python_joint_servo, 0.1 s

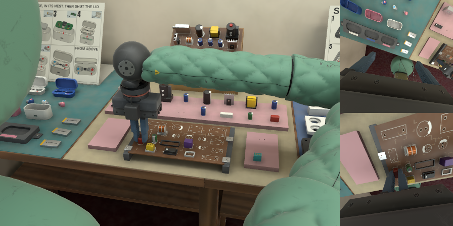R joints 89 36 -85 121 -90 94 -88, 623 -34 864, 0 0 -100, -13 -99 0, 11. L joints 92 54 -64 111 102 -115 60, 679 294 1086, 0 0 -100, 0 -100 0, 110. Torso joints 500. Camera -57 -213 1350, 85 12 -52, 12 -99 -4
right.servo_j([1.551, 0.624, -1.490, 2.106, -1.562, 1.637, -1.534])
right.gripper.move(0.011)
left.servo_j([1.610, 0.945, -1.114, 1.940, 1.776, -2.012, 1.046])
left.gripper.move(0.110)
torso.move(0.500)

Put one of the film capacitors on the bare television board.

right.servo_j([1.551, 0.625, -1.490, 2.107, -1.565, 1.636, -1.534])
right.gripper.move(0.026)
